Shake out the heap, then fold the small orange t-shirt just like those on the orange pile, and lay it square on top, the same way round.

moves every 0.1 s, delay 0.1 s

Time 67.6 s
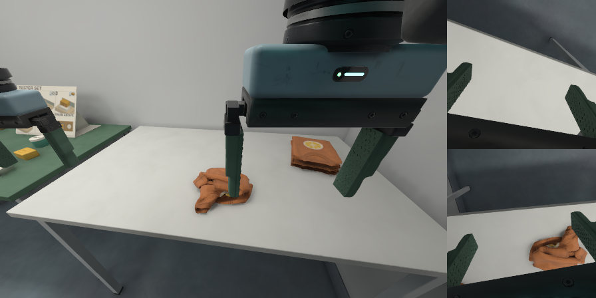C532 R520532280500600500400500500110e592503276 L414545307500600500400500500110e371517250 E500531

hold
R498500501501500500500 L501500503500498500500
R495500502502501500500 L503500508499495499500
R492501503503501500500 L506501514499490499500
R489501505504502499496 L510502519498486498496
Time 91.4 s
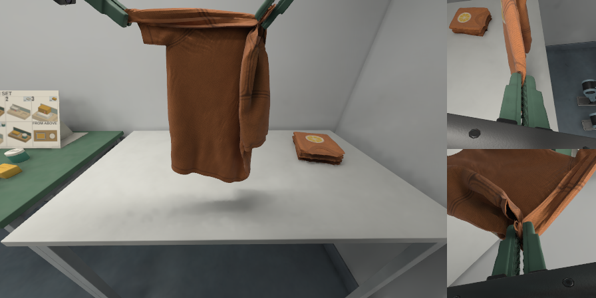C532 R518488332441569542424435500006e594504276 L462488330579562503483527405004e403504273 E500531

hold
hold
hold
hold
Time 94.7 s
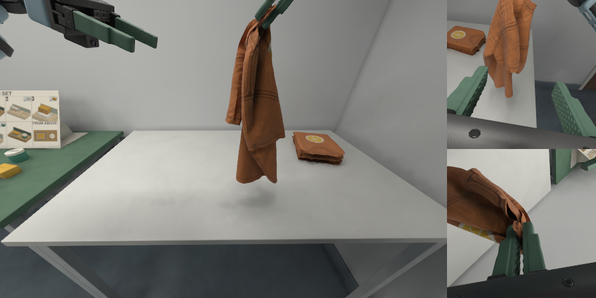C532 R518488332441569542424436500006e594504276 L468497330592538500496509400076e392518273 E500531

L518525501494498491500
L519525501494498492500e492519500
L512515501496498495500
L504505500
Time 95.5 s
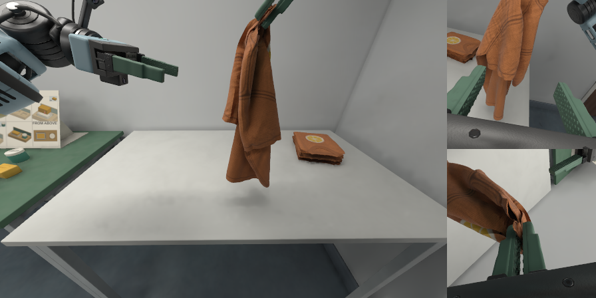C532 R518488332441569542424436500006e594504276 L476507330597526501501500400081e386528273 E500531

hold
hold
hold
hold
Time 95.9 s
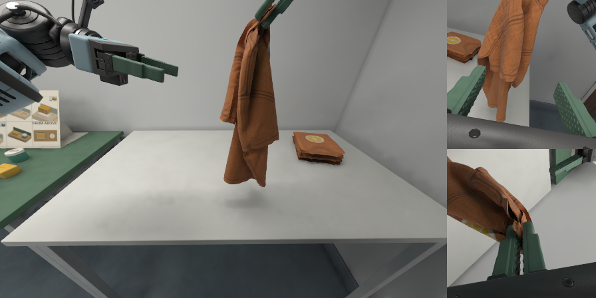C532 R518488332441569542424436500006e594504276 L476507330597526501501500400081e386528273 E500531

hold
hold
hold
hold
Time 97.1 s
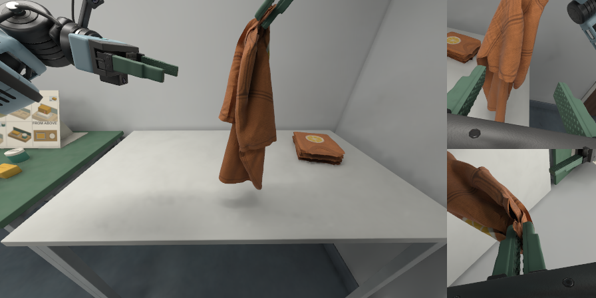C532 R518488332441569542424436500006e594504276 L476507330597526501501500400081e387528273 E500531

hold
hold
hold
hold
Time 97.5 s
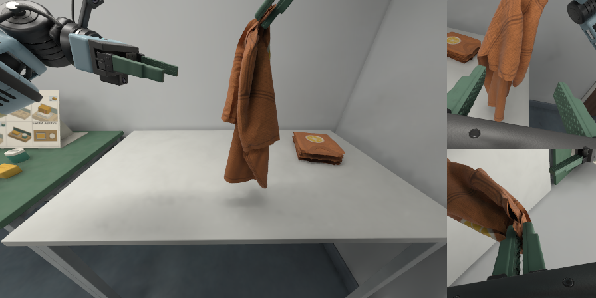C532 R518488332441569542424436500006e594504276 L476507330597526501501500400081e387528273 E500531

hold
hold
hold
hold
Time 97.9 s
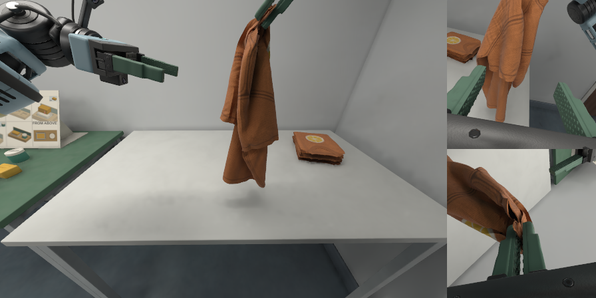C532 R518488332441569542424436500006e594504276 L476507330597526501501500400081e387528273 E500531

hold
hold
hold
hold
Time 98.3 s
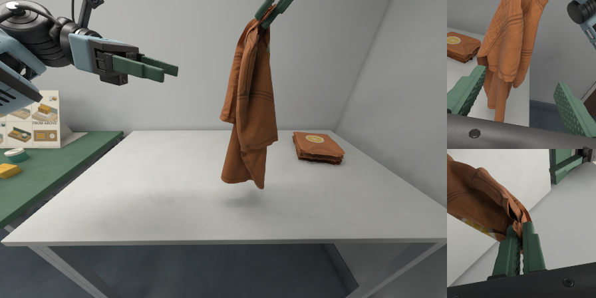C532 R518488332441569542424436500006e594504276 L476507330597526501501500400081e387528273 E500531

hold
hold
hold
hold
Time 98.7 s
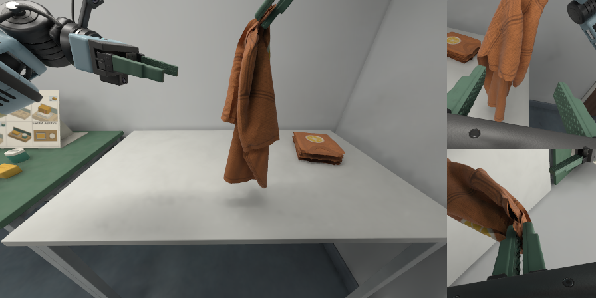C532 R518488332441569542424436500006e594504276 L476507330597526501501500400081e387528273 E500531

hold
hold
hold
hold
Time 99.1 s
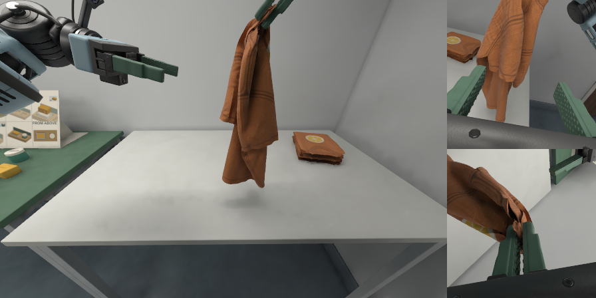C532 R518488332441569542424436500006e594504276 L476507330597526501501500400081e387528273 E500531

hold
hold
hold
hold
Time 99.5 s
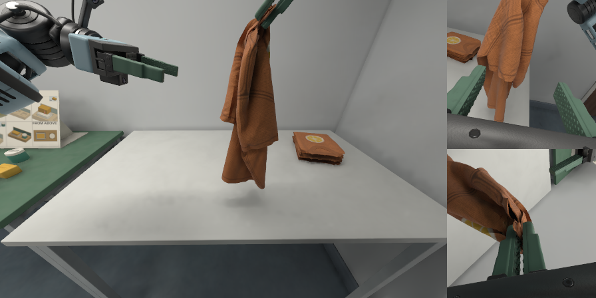C532 R518488332441569542424436500006e594504276 L476507330597526501501500400081e387528273 E500531

hold
hold
hold
hold
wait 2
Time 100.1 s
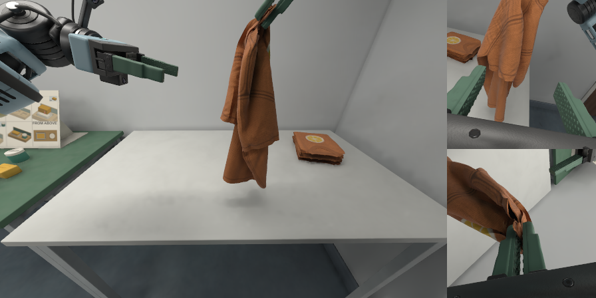C532 R518488332441569542424436500006e594504276 L476507330597526501501500400081e387528273 E500531

hold
hold
hold
hold
L503500499500497499497
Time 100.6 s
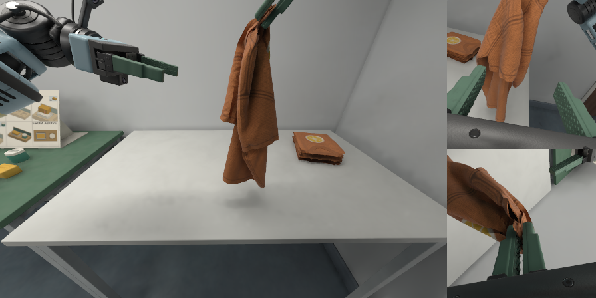C532 R518488332441569542424436500006e594504276 L476507330597526501501500400081e387528273 E500531

L506500498501494498500
L510499497501490497495
L513499496501487496489
L514499496502486496500
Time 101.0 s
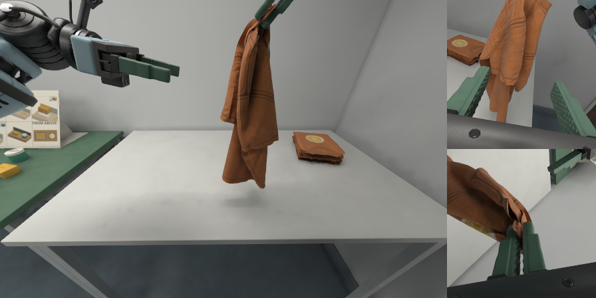C532 R518488332441569542424436500006e594504276 L479507329597524509509501400073e384529271 E500531

L513499496502486496495
L513499495501486495500
L513500495501486495495
L513499496502485496500
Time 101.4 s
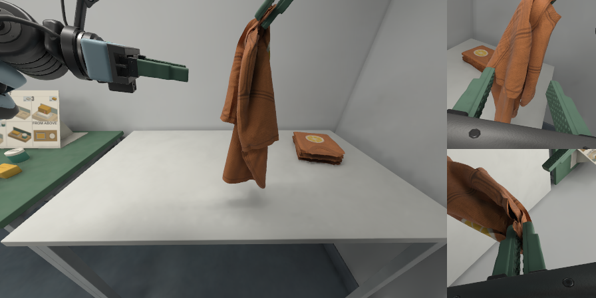C532 R518488332441569542424435500006e594504276 L485507327594516530530502405062e379526265 E500531

L511498496502486497500
L506499496501492497500e500481489
L502500498e499503501
Le499515508
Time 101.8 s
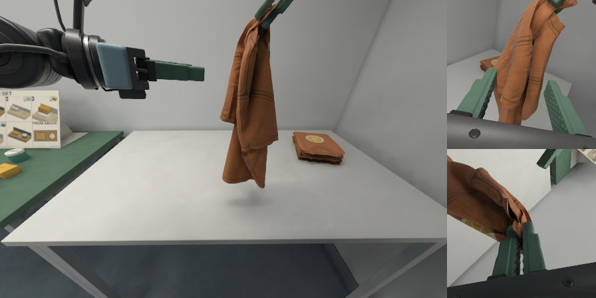C532 R518488332441569542424435500006e593504277 L490506325588510546546502411057e378515259 E500531

Le500516509
Le500517509
Le501518510
Le502520511
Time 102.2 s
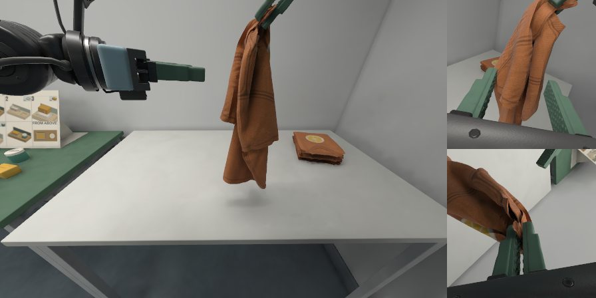C532 R518488332441569542424436500006e594504276 L490506325588510546546501411057e378522262 E500531

Le503520511
Le502519509
Le504519510
Le505521511
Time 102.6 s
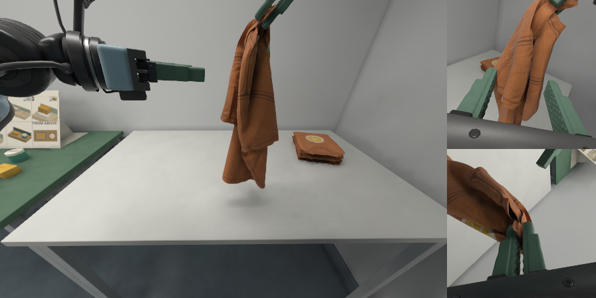C532 R518488332441569542424436500006e594504276 L489506325588510546547502412057e379530267 E500531

L502501500500498499494e505515509
L507501498500493498500e504501504
L511499495501489497496
L511498494502488496500
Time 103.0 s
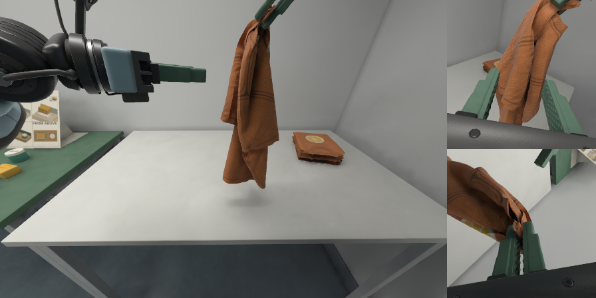C532 R518488332441570542424436500006e594504276 L491507325586509551551501414051e381535270 E500531

L509498496501490496500
L506500498501493497500
L504500499501495498500
L501499499
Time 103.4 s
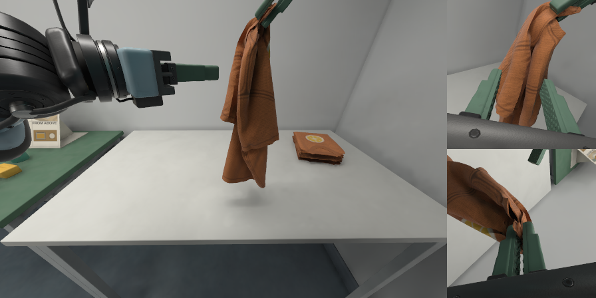C532 R518488332441569542424436500006e594504276 L495506323578504562562500422047e384535273 E500531

hold
hold
hold
L504500504500500500497
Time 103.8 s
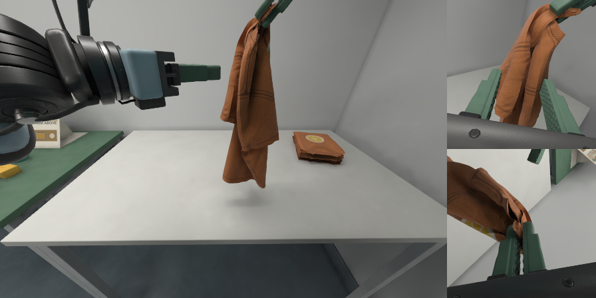C532 R518488332441569542424436500006e594504276 L495506323577503564564500423047e385535274 E500531

L507499507500500500493
L511498511
L514497514500500500496
L517497515
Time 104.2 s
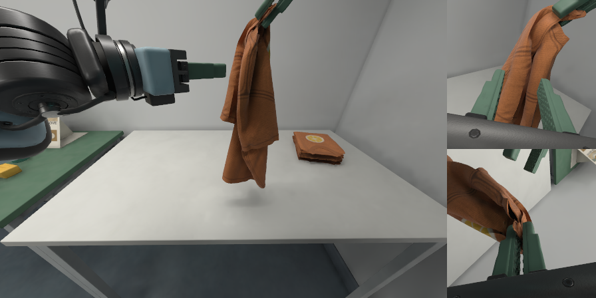C532 R518488332441570542424436500006e594504276 L499505327577503564564500423036e388535276 E500531

L517498515e517496511
L516499515e515495509
L516500515e515497509
L517501515e518498510
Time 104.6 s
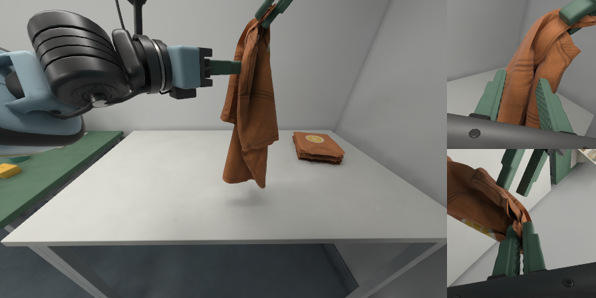C532 R518488332441569542424436500006e594504276 L506504333577503564564500423036e395533281 E500531

L517501514e518500510
L515501512
L512501510
L509501507
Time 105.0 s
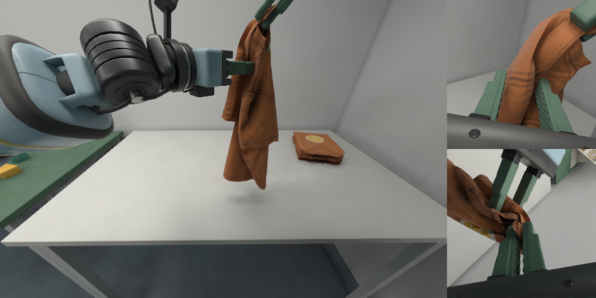C532 R518488332441569542424436500006e594504276 L513505339577503564564500423036e402533285 E500531

L507501505
hold
L501500501
hold
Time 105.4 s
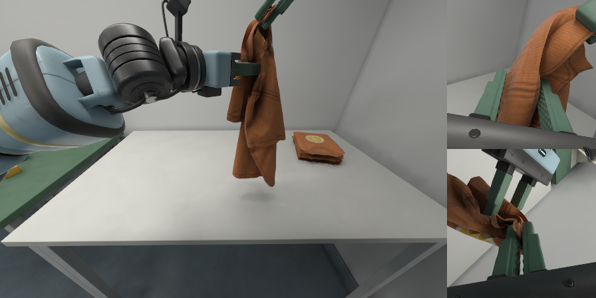C532 R518488332441570542424436500006e594504276 L515505341577503564564500423036e406534287 E500531

hold
hold
hold
hold
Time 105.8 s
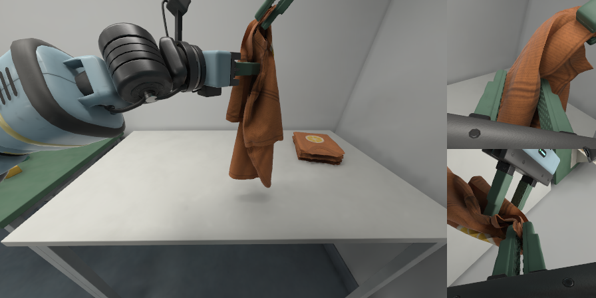C532 R518488332441569542424436500006e594504276 L515505341577503564564500423036e406534287 E500531

hold
L500500500500500501465
hold
hold
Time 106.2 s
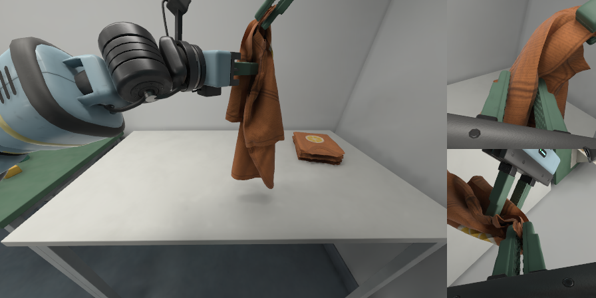C532 R518488332441569542424436500006e594504276 L515505341577503564564500423020e406533287 E500531

hold
hold
hold
hold
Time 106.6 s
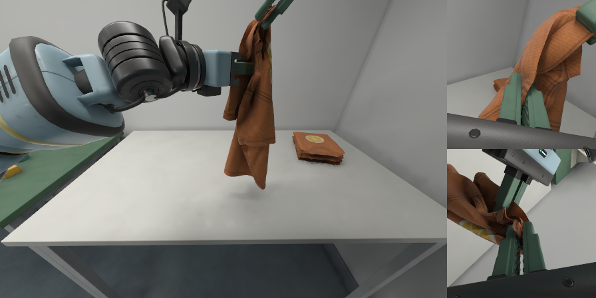C532 R518488332441569542424436500006e594504276 L515505341577503564564500423004e406533287 E500531

hold
hold
hold
hold
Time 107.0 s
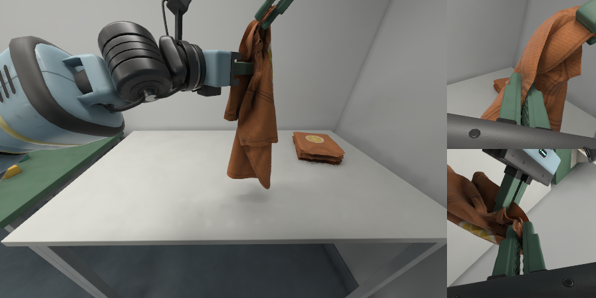C532 R518488332441569542424436500006e594504276 L515505341577503564564500423004e406533287 E500531

hold
hold
hold
hold
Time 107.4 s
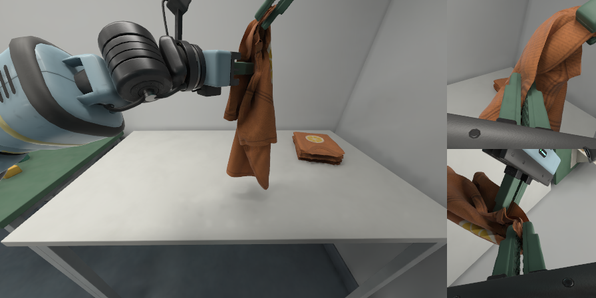C532 R518488332441569542424436500006e594504276 L515505341577503564564500423004e406533287 E500531

hold
hold
hold
hold
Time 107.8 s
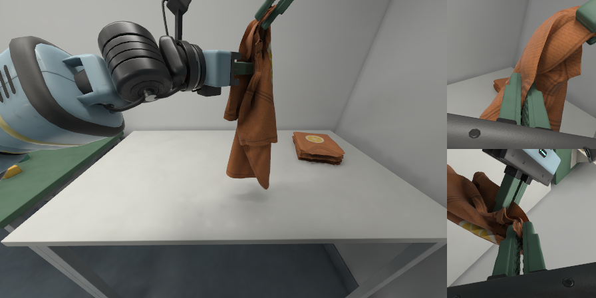C532 R518488332441569542424436500006e594504276 L515505341577503564564500423004e406533287 E500531

hold
hold
hold
hold
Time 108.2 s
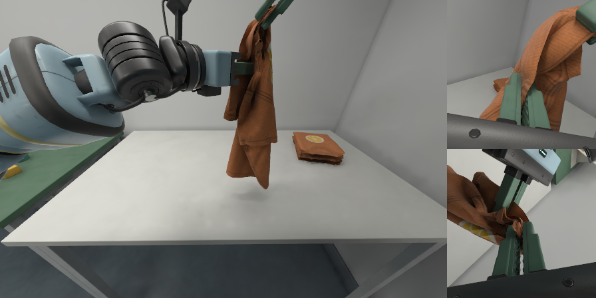C532 R518488332441569542424436500006e594504276 L515505341577503564564500423004e406533287 E500531

hold
hold
hold
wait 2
R501498499500500500507
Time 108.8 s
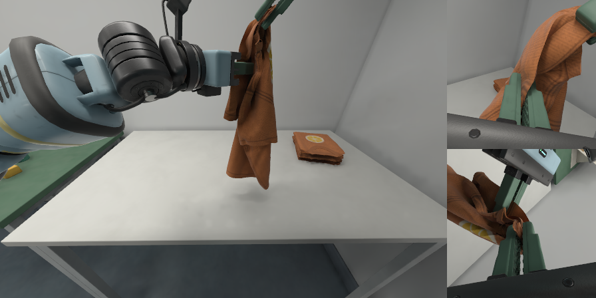C532 R518488332441569542424436500006e594504276 L515505341577503564564500423004e406533287 E500531

R501496498500500500519
R501495498 L500500500500500499500
R502496498500500500515
R503497498
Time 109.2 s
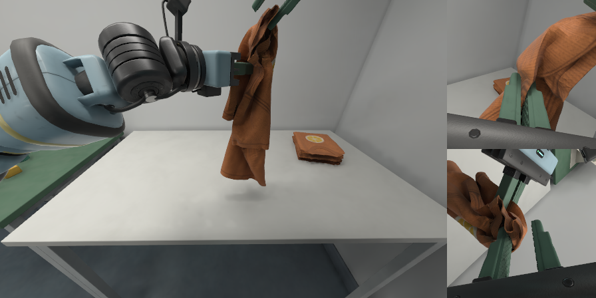C532 R518487332441569542424436500031e593503276 L515505341577503564564500423004e406533287 E500531

R504497499500500500513
R504498499
R504499498499500500500
R504500497495502500500 L499500499498502502500
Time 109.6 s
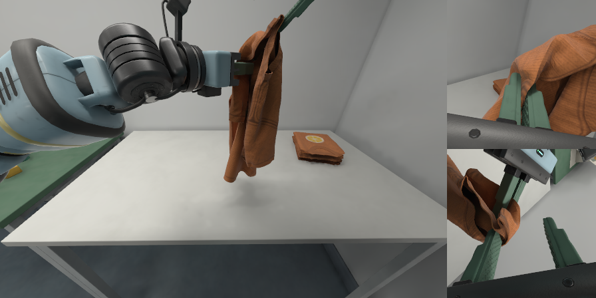C532 R520486331441570541424436500051e594503275 L515505341577503564564500423004e406534287 E500531

R506501497490504501505 L499500498497504505500
R507502496488504501500 L497499497497505506500
R510503497487505501500 L495499496497506506500e492483492
R512503497487505501500 L493498495496506506500e492485492
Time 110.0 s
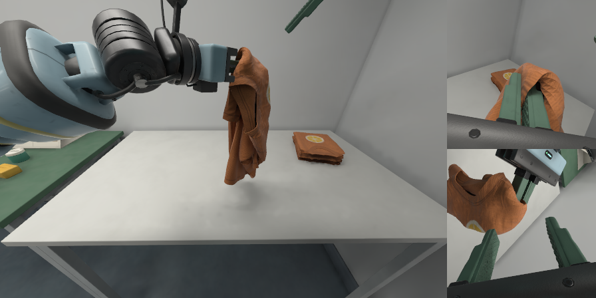C532 R523486330442574534425435513056e593502275 L514505340580511559560501420004e404529285 E500531

R513503496487504500504 L492497495496506506500e494487493
R513503496487504500500 L492496494497506505500e493490493
R513503497487504501503 L490495493497506505500
R513504497488505501500 L489496494496506506500
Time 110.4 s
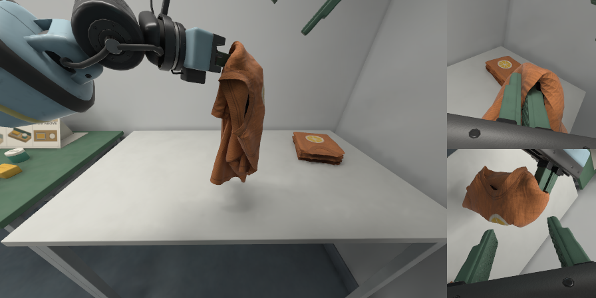C532 R528487328444579523427439531063e592501275 L511504338583520552552501415004e401523282 E500531

R513504497488505500500 L490495493496506506500
R513504497487504500500 L490495493497506506500
R511504497487504501505 L489494494497506506500
R510505498487505501500 L488494494496506506500
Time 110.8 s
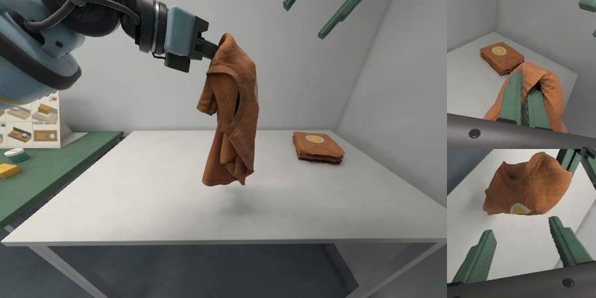C532 R534489327444582511430446547068e591500275 L506501335585530543545501411004e400522281 E500531

R508505498488505501500 L489495494496506506500
R506505497488504501500 L490494495497506506500
R504505497487504501500 L491494496497506506500
R501505498488505505500 L491494497498506505500
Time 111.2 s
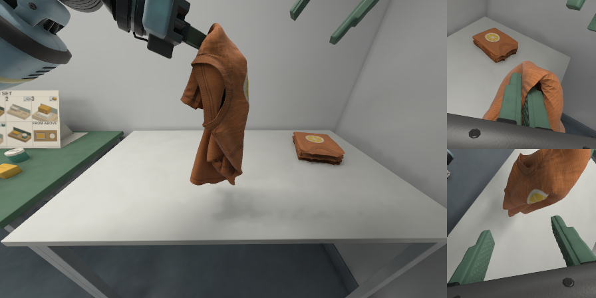C532 R537491326443582500435455561068e590501276 L501499333585540534537500407004e401521281 E500531

R498505499489506509503 L492495497498506505500
R498507499488507512500 L493494497499506505500
R498509500488507512500 L493493497499505505500
R497512500489507512500 L492494498499505505500
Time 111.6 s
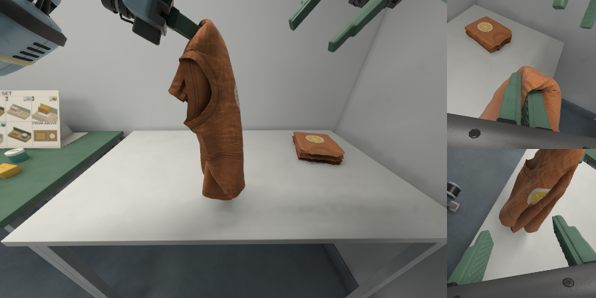C532 R537494325432573492447459575071e593506278 L498496332584547526529501404004e404518281 E500531

R496513500489507512500 L491493498499505505500
R497515500489507512500 L492493498499505505500
R497516501489507512500 L492493498499505505500
R496518501489507512500e523527497 L492492498499506505500
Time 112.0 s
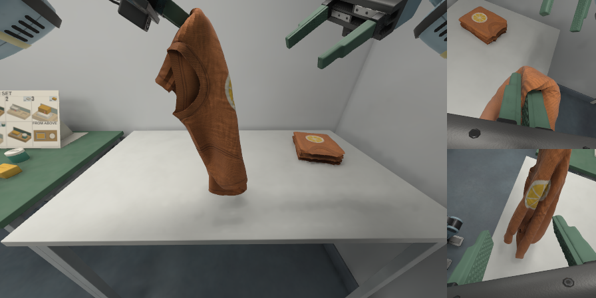C532 R535500325419558489463464586071e603518279 L494494331582554519522501402004e407515281 E500531

R496519501489506512500e522527495 L492492499499506505500
R496521502488506512500 L492492499499505505500
R495523503488507512500 L492492499499505505500
R494524502489507512500 L492492499499505505500
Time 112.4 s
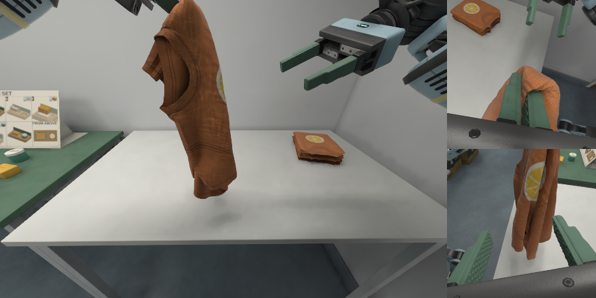C532 R533509326409540489478475594071e612530278 L490490331579560512514501401004e412510281 E500531

R493525502489507512500 L492491498500505505500
R493525503489507512500 L493491499500505505500
R492526504489507512500 L492491500499505505500
R491527504489507512500 L492491500499505505500
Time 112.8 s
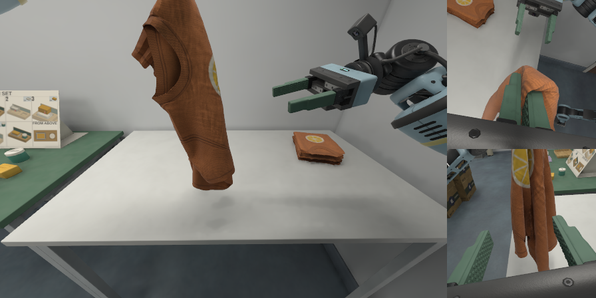C532 R530520327403522494492488599071e620544274 L487486330575566505506501400004e419505280 E500531

R491526504489506511500 L493491499499505505500
R494516502494503506500 L496495499
R498505500498501502500 L499499500500501501500
L499500500
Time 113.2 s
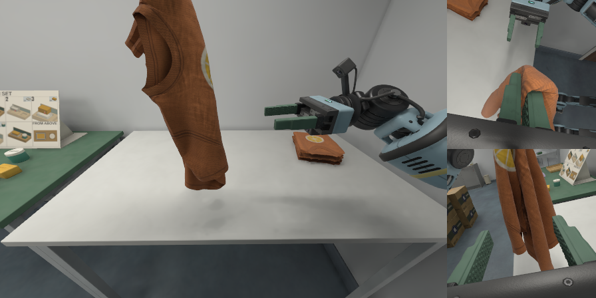C532 R527528328400509499499500600071e622555271 L484483330571570501501500400004e428499278 E500531

hold
hold
hold
hold
